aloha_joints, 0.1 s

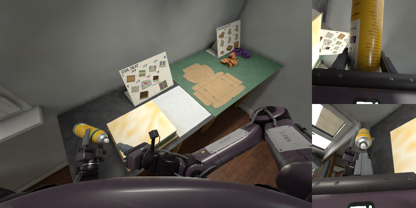R joints 61 30 -124 132 37 -38 -95, 275 140 333, 41 85 -34, 53 -52 -67, 0. L joints -41 44 -36 116 68 16 -34, 353 287 276, 99 14 8, -13 43 89, 65. Torso joints 935. Base. Head 0 54. Camera 127 1 817, 59 0 -81, 0 -100 0
[-0.717, 0.768, -0.637, 2.030, 1.182, 0.284, -0.601, 0.59, 1.064, 0.519, -2.171, 2.300, 0.647, -0.656, -1.650, 0.00, 0.935, 0.000, 0.000, 0.000, -0.001, 0.936]

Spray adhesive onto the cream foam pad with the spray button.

[-0.714, 0.767, -0.637, 2.029, 1.182, 0.285, -0.604, 0.50, 1.066, 0.520, -2.171, 2.299, 0.644, -0.654, -1.646, 0.00, 0.935, 0.002, 0.000, 0.000, -0.002, 0.936]
